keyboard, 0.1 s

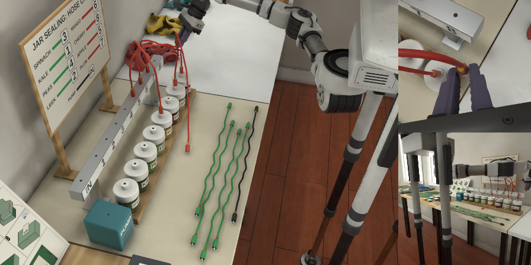R -76 866 1424, -49 85 -20, -44 -4 90, 13. Base. Camera 1896, 0 69 73, 100 0 0

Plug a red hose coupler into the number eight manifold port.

> a20 f2 s9 k1 j1 x13
